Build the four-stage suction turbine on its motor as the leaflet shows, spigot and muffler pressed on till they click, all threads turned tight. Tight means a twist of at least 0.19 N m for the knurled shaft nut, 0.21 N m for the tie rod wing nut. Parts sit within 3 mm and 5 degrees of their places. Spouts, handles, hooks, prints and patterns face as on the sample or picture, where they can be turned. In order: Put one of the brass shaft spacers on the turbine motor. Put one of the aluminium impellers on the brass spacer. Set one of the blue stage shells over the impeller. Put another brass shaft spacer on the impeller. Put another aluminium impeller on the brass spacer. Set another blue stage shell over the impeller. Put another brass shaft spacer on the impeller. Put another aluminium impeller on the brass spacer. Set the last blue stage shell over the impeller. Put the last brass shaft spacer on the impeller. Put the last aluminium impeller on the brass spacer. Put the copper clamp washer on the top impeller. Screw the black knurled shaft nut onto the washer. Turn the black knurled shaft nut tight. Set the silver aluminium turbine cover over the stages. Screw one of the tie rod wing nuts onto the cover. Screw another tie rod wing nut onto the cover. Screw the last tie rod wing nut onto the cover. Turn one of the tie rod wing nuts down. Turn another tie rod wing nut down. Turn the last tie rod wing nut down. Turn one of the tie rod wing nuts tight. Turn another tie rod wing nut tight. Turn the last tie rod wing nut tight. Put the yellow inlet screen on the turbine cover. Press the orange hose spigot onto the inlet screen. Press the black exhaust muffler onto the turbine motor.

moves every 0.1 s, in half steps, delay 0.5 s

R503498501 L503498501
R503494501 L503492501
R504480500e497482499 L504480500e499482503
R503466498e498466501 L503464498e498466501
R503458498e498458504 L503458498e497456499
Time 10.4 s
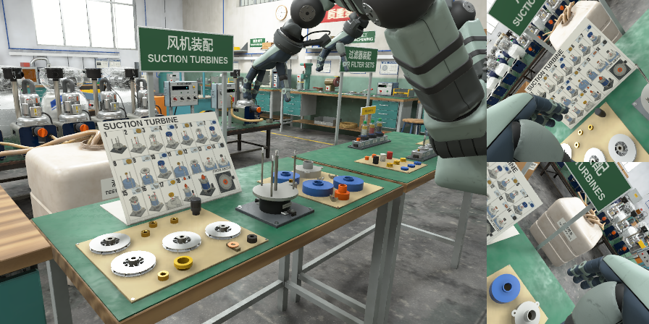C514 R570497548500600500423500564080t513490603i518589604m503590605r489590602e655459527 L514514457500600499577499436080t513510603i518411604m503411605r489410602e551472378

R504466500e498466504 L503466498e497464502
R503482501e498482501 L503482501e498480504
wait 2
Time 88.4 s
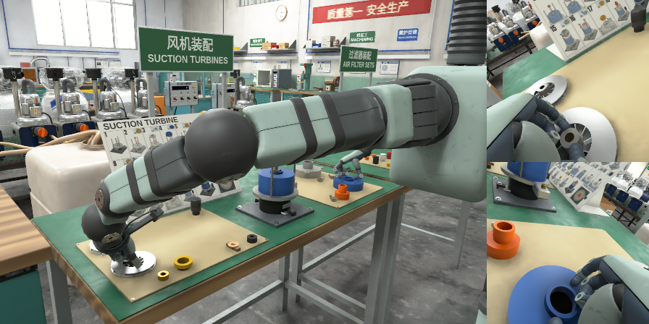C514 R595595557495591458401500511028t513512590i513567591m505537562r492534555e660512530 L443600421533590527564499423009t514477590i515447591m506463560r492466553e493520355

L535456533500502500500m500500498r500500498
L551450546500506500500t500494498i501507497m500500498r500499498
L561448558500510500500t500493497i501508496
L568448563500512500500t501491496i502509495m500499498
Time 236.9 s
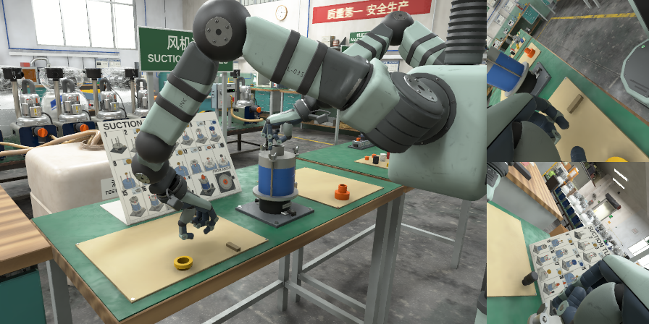C514 R517547484470595503405470506000t518536568i515538604m505537562r492534556e606469510 L477587425501600500425501434015t514480590i514441592m506463563r492466555e492483389

R493500545500460500500
R493506550500462500500i500501500
R494514555500464500500i500501500
R495524554500470500500
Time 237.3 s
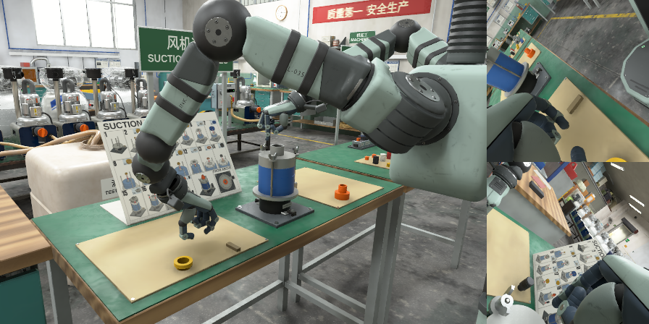C514 R515544497470595496406469484000t518537568i515537604m505537562r492534556e615474518 L477587426501600500425500434015t514480590i514441592m506463563r492466555e492484390

R496534539500480500500
R499542521500488500500i500501500
R502538506
R504526502
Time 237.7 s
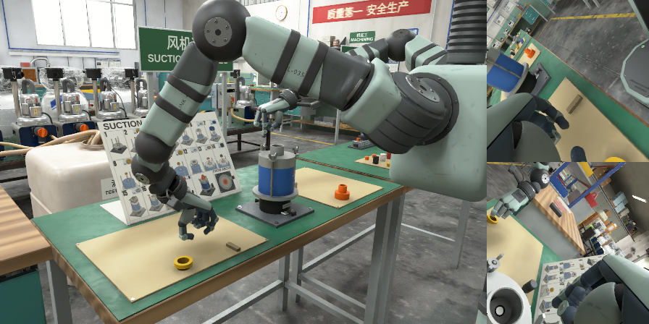C514 R513544507472595488414470459000t518536568i515537603m505537562r492534556e615480522 L477587425501600500425501434015t514480590i514441592m506463563r492466555e492483390

R503512500
hold
hold
hold
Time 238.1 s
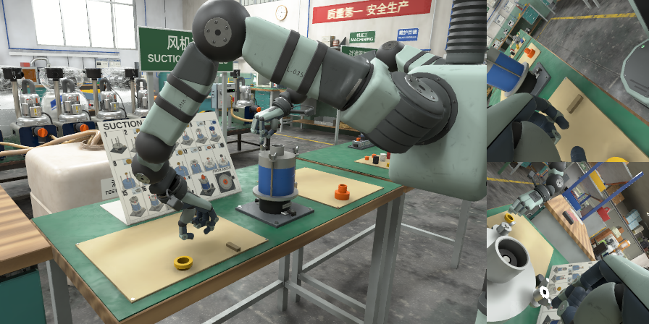C514 R512552514474595485421470447000t518536568i515537603m505537562r492534556e610488524 L477588425501600500425501434015t514480590i514441592m506463563r492466555e492484390

hold
hold
R503498497
hold
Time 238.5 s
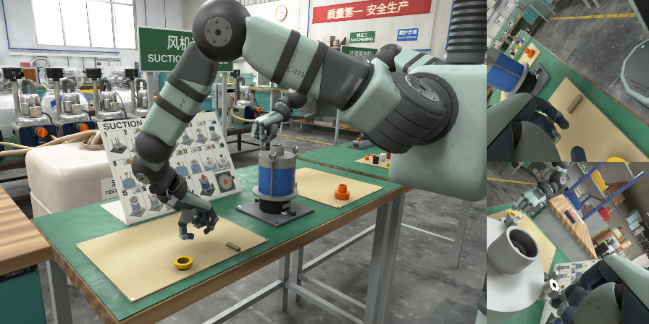C514 R512555515474595485421470447000t518536568i515537603m505537562r492534556e609490524 L477588425501600500425501434015t514480590i514441592m506463563r492466555e492483390

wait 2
R513498503
R521498503
R524498498
R524500491
R519500482i499501501
R515498474i499502501
R506498469i499503501
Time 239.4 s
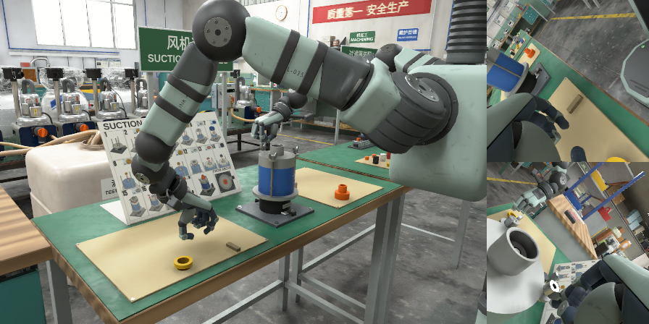C514 R513555514474595485421470447000t518536568i515537603m505537562r492534556e609490524 L477588425501600500425501434015t514480590i514441592m506463563r492466555e492484390

R498498470i499506502
R490498472
R484498477i499506502
R478498487i499506502
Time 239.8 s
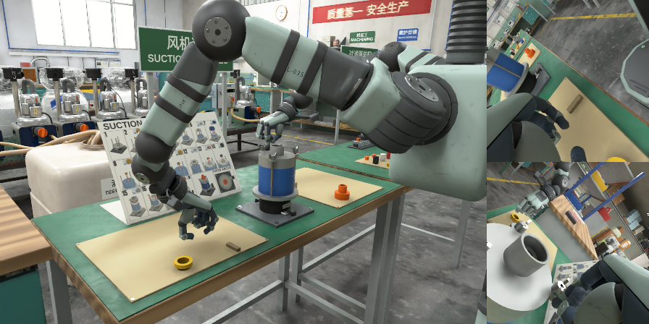C514 R516555513474595485420470448000t518536568i515537603m505537562r492534556e613488525 L477587425501600500425501434015t514480590i514441592m506463563r492466555e492483390

R477498498
R481498508
R486498517i499503501
R492498525
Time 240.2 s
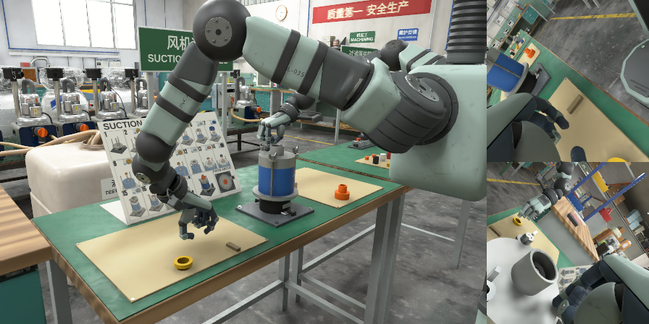C514 R516555508474595485420470447000t518537567i515539604m505537562r492534556e612487524 L477587426501600500425501434015t514480590i514441592m506463563r492466555e492483390

R500500528
R510500528i500497499
R515500524i501496499
R518498519i501496499
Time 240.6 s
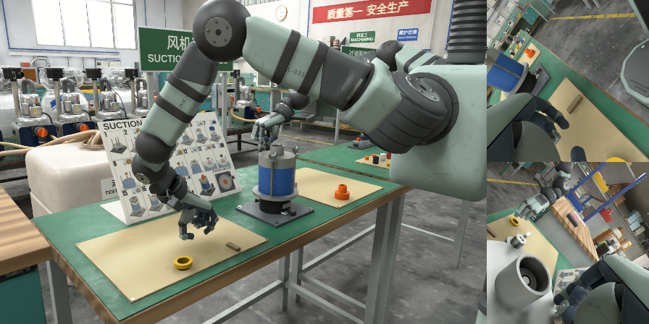C514 R512555507474595485421470447000t518537567i514543606m505537562r492534556e608488523 L477588425501600500425501434015t514480590i514441592m506463563r492466555e492484390

R522498511
R524498501
R523498494e516502507
R518498485
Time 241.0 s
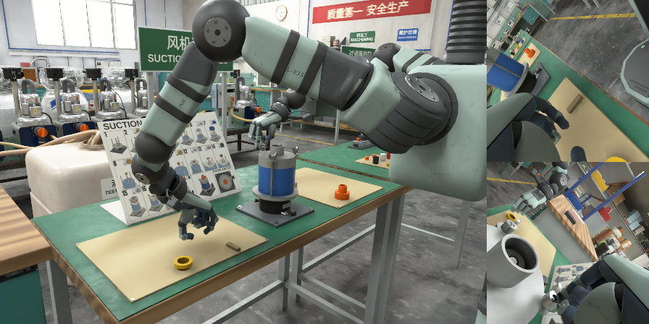C514 R511555512474595485421470447000t518537567i514544606m505537562r492534556e608489523 L477588425501600500425501434015t514480590i514441592m506463563r492466555e492483390

R516498476
R510498471
R504498468i500499500
R494500468
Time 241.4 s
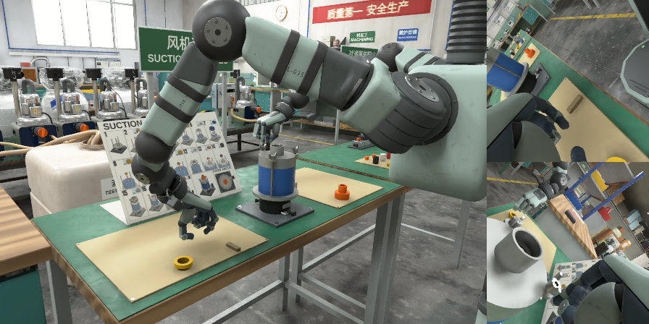C514 R514555515474595485420470447000t518537567i515541605m505537562r492534556e611489524 L477588425501600500425501434015t514480590i514441592m506463563r492466555e492483390

R487500472500498500500
R482500481i499503501
R480498491
R480498501i499504501
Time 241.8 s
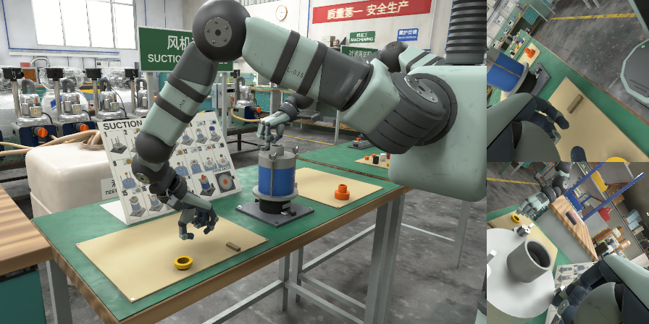C514 R517555512474595485420470448000t518537567i515539604m505537562r492534556e614488525 L477588426501600500425501434015t514480590i514441592m506463563r492466555e492484390

R483500511i499505502
R489500522i499506502
R495500528
R502500530i499504501
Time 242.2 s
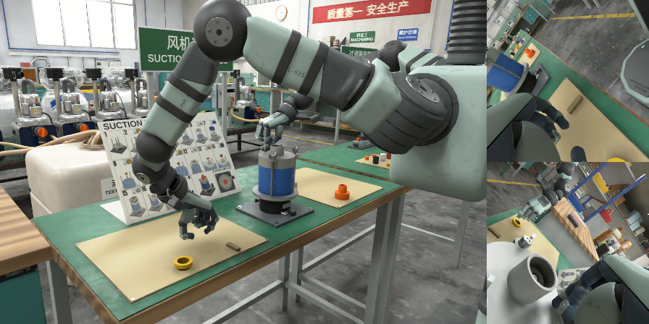C514 R515555507474595484421470447000t518537567i515537603m505537562r492534556e611487524 L477587425501600500425501434015t514480590i514441592m506463563r492466555e492484390

R509500529
R518498524i500498500
R523498518i500495499
R525498508
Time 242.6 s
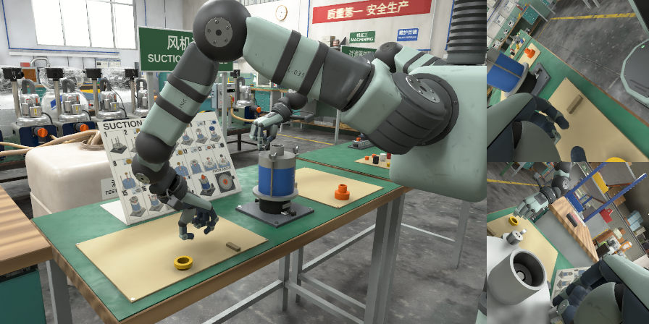C514 R511555508474595484421470447000t518537567i515539604m505537562r492534556e608489523 L477587425501600500425501434015t514480590i514441592m506463563r492466555e492484390

R526500500i500495499
R525500490i500498499
R520500481i500497499
R515500474i500496499
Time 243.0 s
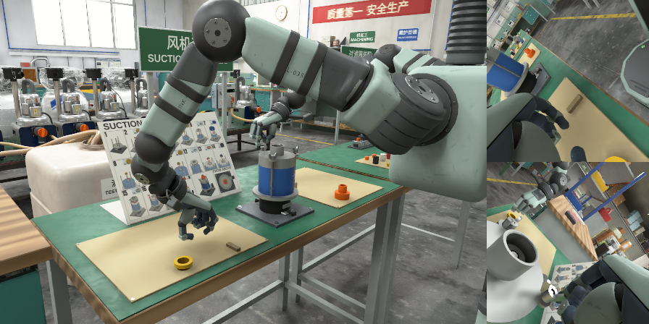C514 R512555514474595484421470447000t518537567i514546606m505537562r492534556e608490524 L477588425501600500425501434015t514480590i514441592m506463563r492466555e492484390

R509500464
R500498466
R490500469
R484500477
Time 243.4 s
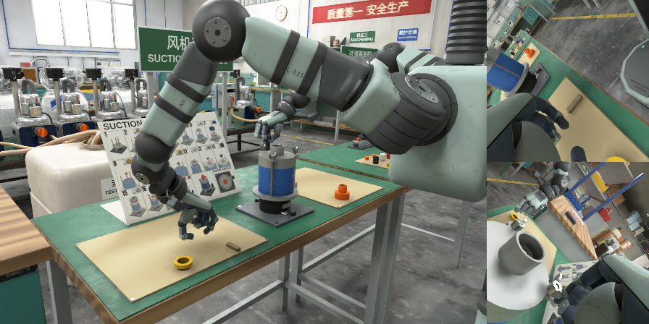C514 R515555514474595485421470447000t518537567i514543606m505537562r492534556e612489525 L477588425501600500425501434015t514480590i514441592m506463563r492466555e492484390

R481500487i499503501
R479500497
R480498507
R484498516i499505502
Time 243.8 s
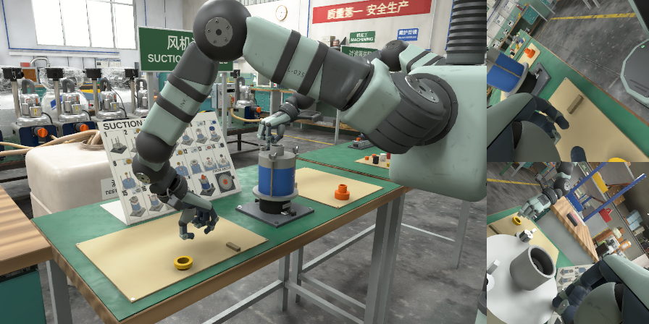C514 R517555509474595485421470447000t518537567i515538604m505537562r492534556e613487524 L477587426501600500425501434015t514480590i514441592m506463563r492466555e492483390

R491498523i499506502
R497498528i499506502
R504498530i499504501
R513498528
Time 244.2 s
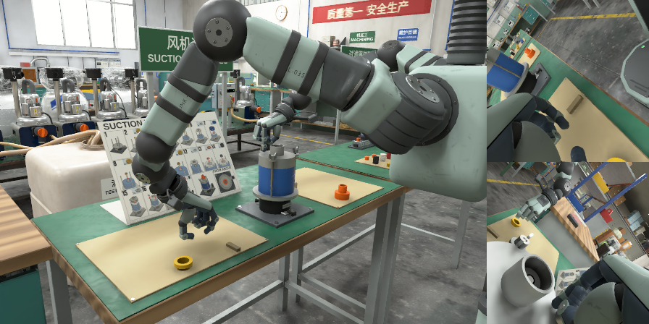C514 R513555507474595484421470447000t518537567i515537603m505537562r492534556e609488523 L477587425501600500425501434015t514480590i514441592m506463563r492466555e492484390

R521500522
R526500512
R527500504i500499500
R523500494i500498500
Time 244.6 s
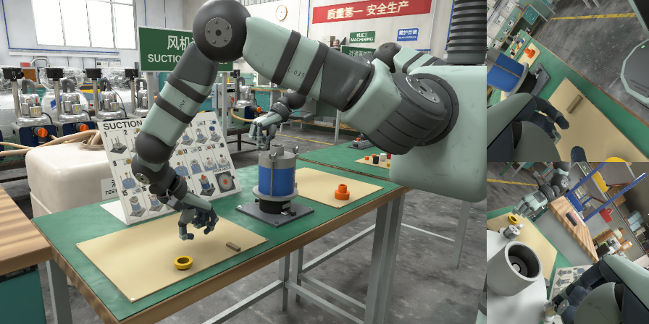C514 R511555510474595484421470447000t518537567i514542605m505537562r492534556e607489523 L477588425501600500425501434015t514480590i514441592m506463563r492466555e492484390

R522500482i500497499
R516500476e511500504
R512500467i500497499
R503498466
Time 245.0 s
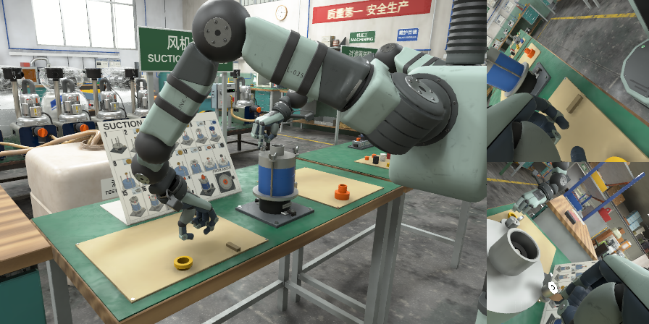C514 R513555514474595484421470447000t518537567i514544606m505537562r492534556e610489524 L477588425501600500425501434015t514480590i514441592m506463563r492466555e492484390

R496498467
R487498475i500501500
R482498481
R480498491i499504502
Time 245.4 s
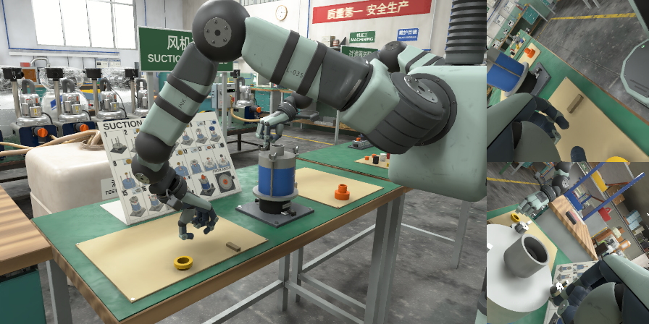C514 R516555513474595485421470447000t518537567i514540605m505537562r492534556e613488525 L477588426501600500425501434015t514480590i514441592m506463563r492466555e492484390

R480498501i499506502
R482498513
R488498520i499506502
R493498526i499506502
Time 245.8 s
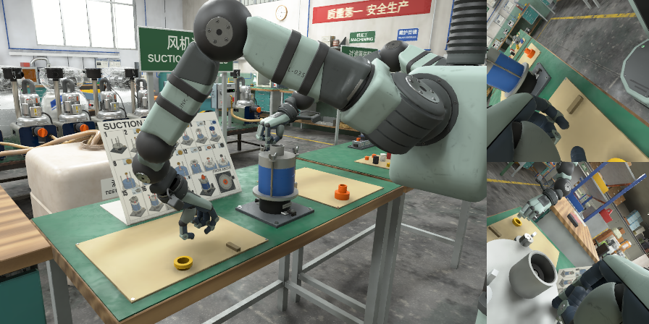C514 R516555508474595485421470447000t518537567i515536603m505537562r492534556e612487524 L477587425501600500425501434015t514480590i514441592m506463563r492466555e492484390

R501500530
R511500529i499504501
R518500524i499502501
R521498516
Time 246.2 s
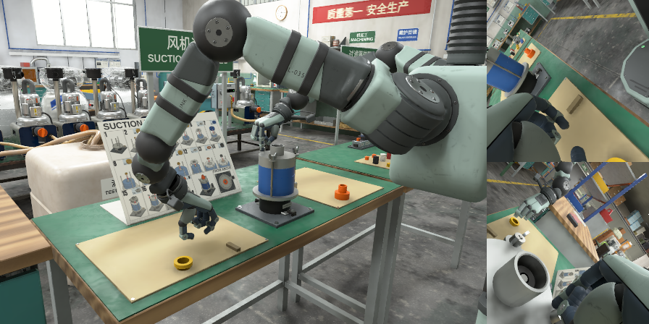C514 R512555507474595484421470447000t518537567i515537603m505537562r492534556e608489523 L477587425501600500425501434015t514480590i514441592m506463563r492466555e492484390

R524498506i500497499
R526498497
R524498488i500496499
R518500485i501495499
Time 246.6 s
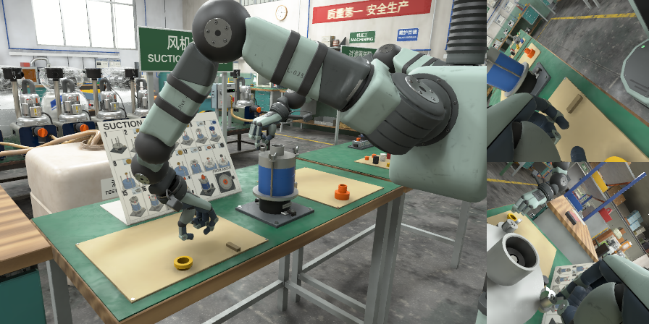C514 R511555513474595484421470447000t518537567i514545606m505537562r492534556e608490523 L477588425501600500425501434015t514480590i514441592m506463563r492466555e492484390

R514500483i501495498
Ri501494498
hold
Ri500497499
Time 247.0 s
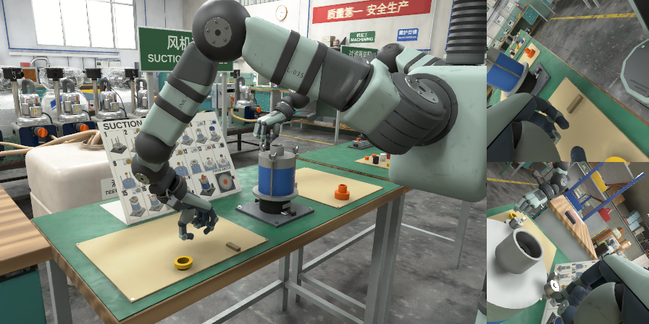C514 R515555514474595485421470447000t518537567i514545606m505537562r492534556e611489525 L477588425501600500425501434015t514480590i514441592m506463563r492466555e492484390

Ri500497499
hold
R503498495
R504498489i500501500
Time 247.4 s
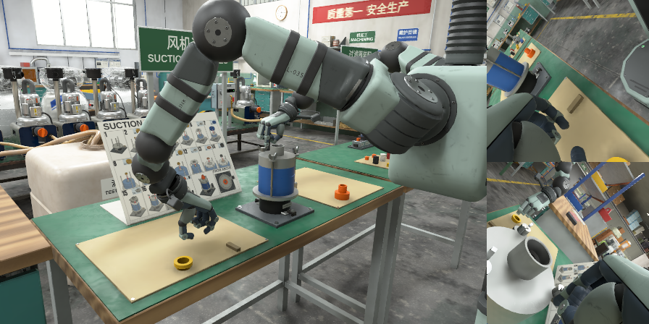C514 R517555513474595485421470447000t518537567i515540604m505537562r492534556e613488525 L477588426501600500425501434015t514480590i514441592m506463563r492466555e492483390

R502498480i499502501
R497498474
R493498472
R485498476i499503501
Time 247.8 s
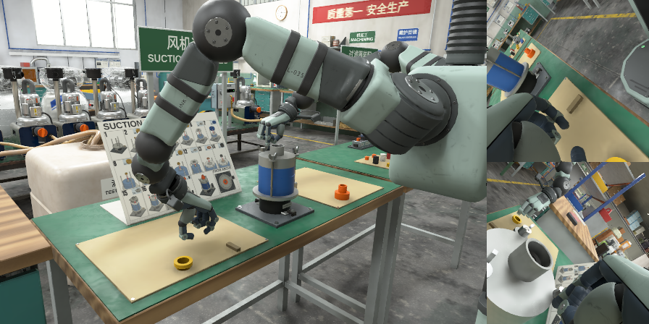C514 R517555512474595484421470447000t518537567i515537603m505537562r492534556e613488525 L477588425501600500425501434015t514480590i514441592m506463563r492466555e492484390

R482498484i499505502
R478498495
R478498505i498508503
R482498513
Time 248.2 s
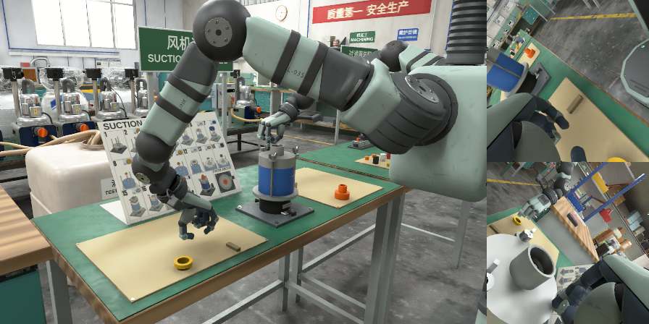C514 R517555510474595484421470447000t518537567i515537603m505537562r492534556e613487524 L477587426501600500425501434015t514480590i514441592m506463563r492466555e492484390

R488498517
R493498516i498509503
Ri498509503
Ri498510503
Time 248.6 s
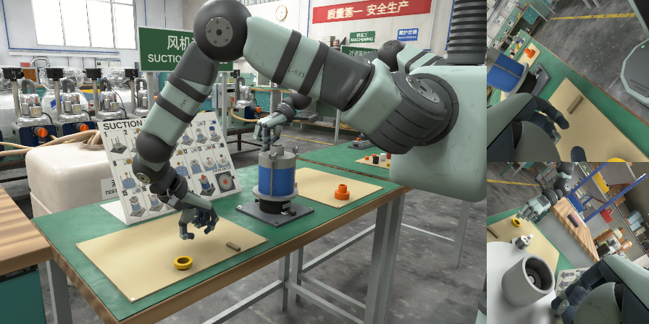C514 R513555507474595484421470447000t518537567i515535603m505537562r492534556e609488523 L477587425501600500425501434015t514480590i514441592m506463563r492466555e492484390

Ri498510503
Ri498510503
Ri498510502
R495496509i498510502
